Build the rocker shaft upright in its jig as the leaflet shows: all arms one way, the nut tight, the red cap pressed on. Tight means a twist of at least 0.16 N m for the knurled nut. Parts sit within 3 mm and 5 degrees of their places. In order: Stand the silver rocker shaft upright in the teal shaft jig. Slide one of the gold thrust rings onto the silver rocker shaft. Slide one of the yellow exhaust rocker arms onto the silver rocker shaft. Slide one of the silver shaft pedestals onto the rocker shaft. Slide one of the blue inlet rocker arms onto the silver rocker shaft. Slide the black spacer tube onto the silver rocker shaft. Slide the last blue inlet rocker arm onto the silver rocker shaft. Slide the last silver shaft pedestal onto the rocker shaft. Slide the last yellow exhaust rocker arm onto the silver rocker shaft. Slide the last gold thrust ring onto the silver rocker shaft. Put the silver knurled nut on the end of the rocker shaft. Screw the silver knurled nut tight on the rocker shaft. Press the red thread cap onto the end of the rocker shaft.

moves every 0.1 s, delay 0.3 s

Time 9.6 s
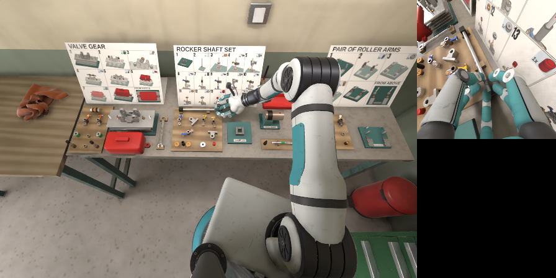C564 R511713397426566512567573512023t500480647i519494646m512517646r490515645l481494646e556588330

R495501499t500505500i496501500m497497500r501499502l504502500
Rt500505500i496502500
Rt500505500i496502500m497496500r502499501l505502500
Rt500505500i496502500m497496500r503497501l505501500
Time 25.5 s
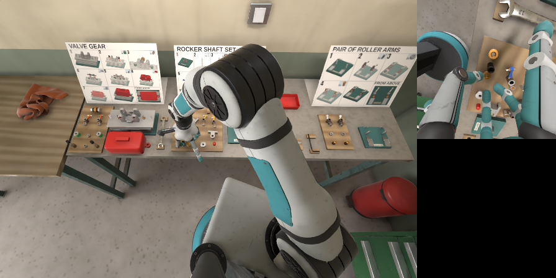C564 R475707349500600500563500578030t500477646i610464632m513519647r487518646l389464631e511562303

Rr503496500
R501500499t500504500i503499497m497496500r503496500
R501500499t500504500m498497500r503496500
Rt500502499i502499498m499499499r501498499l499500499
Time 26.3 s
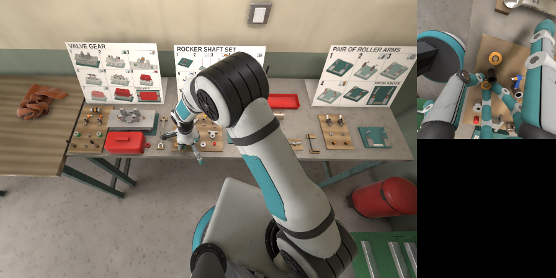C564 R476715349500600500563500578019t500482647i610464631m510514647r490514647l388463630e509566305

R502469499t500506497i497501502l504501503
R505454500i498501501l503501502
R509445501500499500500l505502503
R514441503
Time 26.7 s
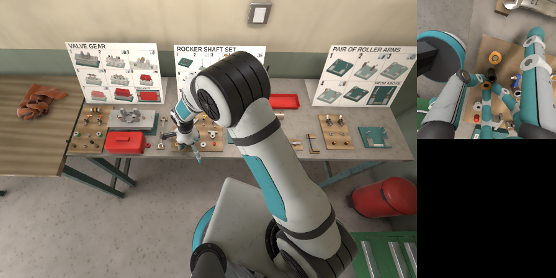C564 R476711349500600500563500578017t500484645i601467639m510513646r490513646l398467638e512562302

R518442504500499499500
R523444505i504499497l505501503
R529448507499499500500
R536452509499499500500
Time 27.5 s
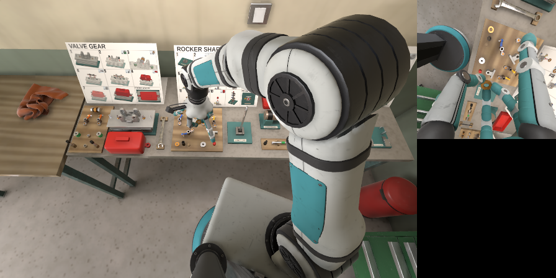C564 R494665354499600500561500579017t500483646i595469643m510513646r490513646l407469644e535537283

R558497516
R556500515500499499500
R552501513
R537506509
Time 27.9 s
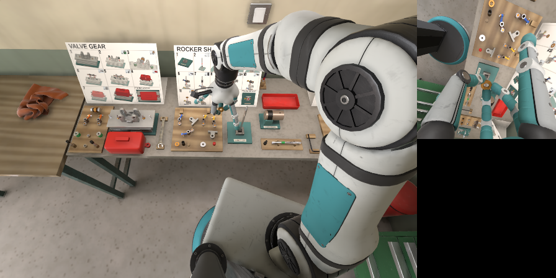C564 R518657361499600500560501580017t500483646i595469643m510513646r490513646l407469644e544535282

R521510505
R509507501
R502502499
hold
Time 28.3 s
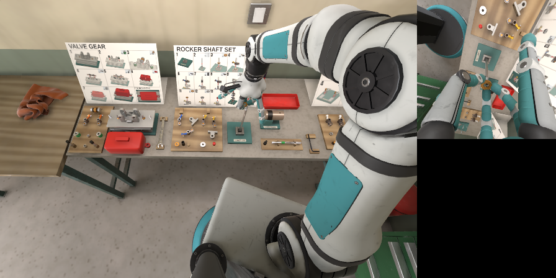C564 R536659366499600500559501581017t500483646i595469643m510513646r490513646l407469644e548536285

Rm496496497r504496497l500501500
hold
hold
R500505499t500505497m497497498r503497498l501500500
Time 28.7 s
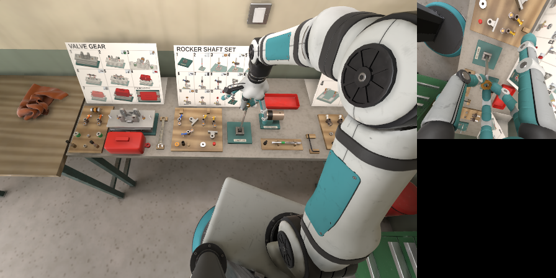C564 R538660367500600500559500581017t500483646i595469643m510513645r491513646l407470644e549536286

R500512500t500504498m498497499
R501517500m498498499r502498499
R501518499501500501500t500503499i506498496
R501521497507500505500i507498495r502498499l498500499
R501522496513500509500i507497495m498498499l497499498
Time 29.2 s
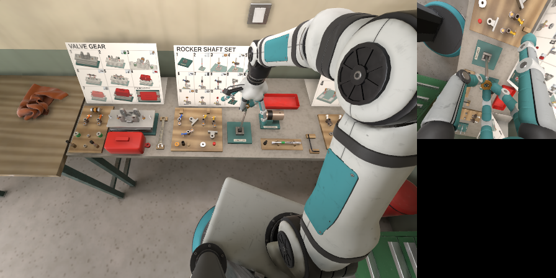C564 R538664367500600500559500581017t500483645i595469643m510514646r491514646l408470644e548538289

R502517496513500509500t500503499i506498496m499498499r502498499l496499498
R502512497511500508500i506498496l496499498
R502510497511500508500t500502499l497499498
R502509497511500508500l498499498
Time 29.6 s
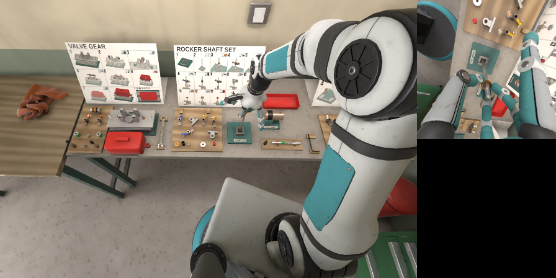C564 R538673367493599509559497581018t500483646i598468641m510514646r491514646l407470643e550538289

R502508497509500506500i502499498r501498499l498499499
R502506498507500505500i502499498l498499499
R501506497506500505500
R501506497506500504500r501499499
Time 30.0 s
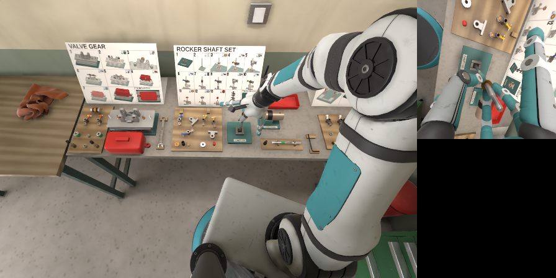C564 R538678367480594527560490579018t500483646i603467638m510514646r491514646l403469641e553538289

R501505498507499504500
R501505498507499505500
R502508499506500504500i505498496l498500499
R502515499504500502500r500499500
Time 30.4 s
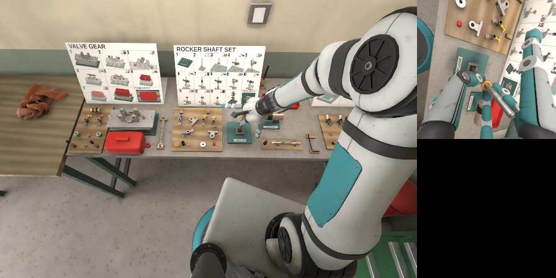C564 R538681366475590535561487578018t500483646i601467639m510514646r491514646l402468640e554538290

R501523499502500501500l498499498
R500530499i505499496
R500532499500500500500l499499499
R501531499
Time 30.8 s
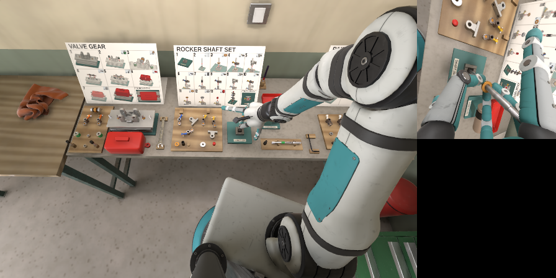C564 R538686366470586541561484577017t500484646i602467639m510514646r491513645l400468640e556541295

R501526499
R501520498
R501512498
R500505498
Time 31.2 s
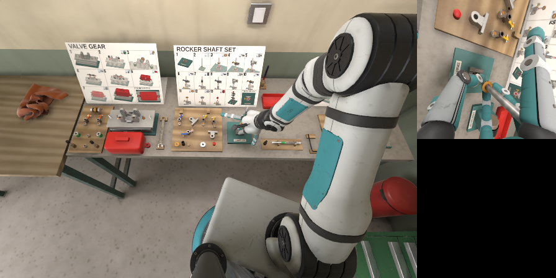C564 R538700366469586541561484578017t500484646i603467638m510514646r491513645l399467638e556550306

hold
hold
hold
Rt500499500m499499499r499501500l497499498
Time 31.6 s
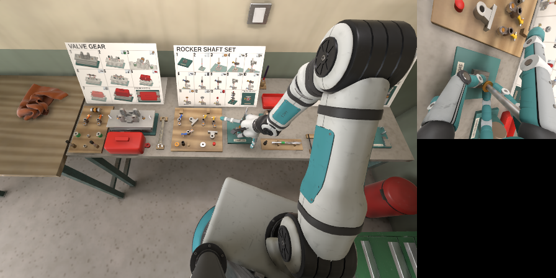C564 R538706366469586542561484577016t500485645i603467638m510514646r491513645l399467638e556555311

Rt500495501i507497494m501502500r497504501l492498494
R501496499t500493501i507498494m503504500r496506501l490497492
R501485499t500493501i506498495m503504500r496505501l491497492
R501472499t500496501l494498495
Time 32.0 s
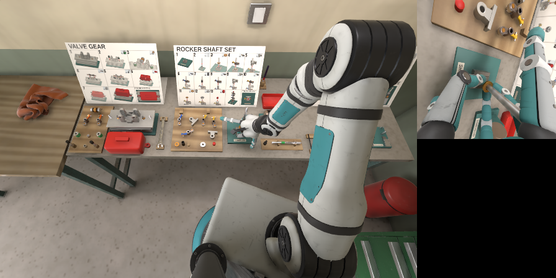C564 R538706366470586542561484577017t500484645i603467638m510515646r491513645l398467638e556555311

R500462499i504499497
R500458499i504499496
R500463499498500499500i504499496
R500471499496500498500
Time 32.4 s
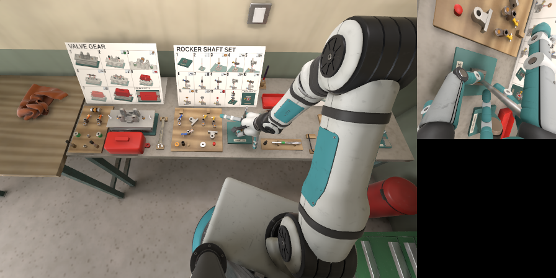C564 R538698366470586542561484577029t500477646i609465633m513518646r487518646l387463629e556547303

R500475500496500498500i502499498
R500477500496500497500
R500482499495500497500
R500486499494500496500i504499496
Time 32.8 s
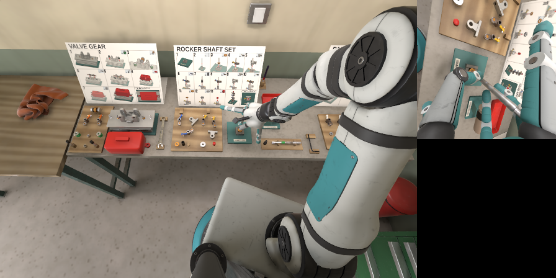C564 R538683366471588539561485578030t500477647i609465632m513519646r487518647l387463629e555539291

R500487500494500496500
R500488499494500496500
R500488499494500496500
R501487499494500496500
